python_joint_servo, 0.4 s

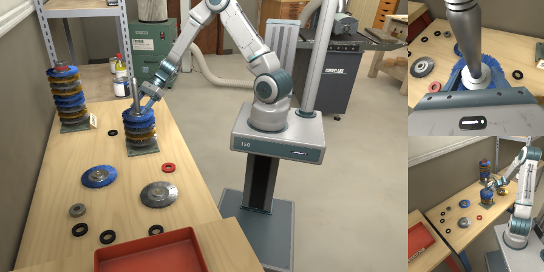R joints 119 39 22 114 73 35 43, 120 -542 192, 66 -39 -64, -51 -86 0, 70. Torso joints 508. Base. Camera 1102 27 730, -82 -23 -52, -28 96 1
arm.servo_j([2.070, 0.677, 0.387, 1.985, 1.279, 0.618, 0.756])
arm.gripper.move(0.070)
torso.move(0.508)
base.move(0.000, 0.000, 0.000)

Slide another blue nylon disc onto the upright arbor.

arm.servo_j([2.089, 0.661, 0.380, 2.006, 1.272, 0.635, 0.747])
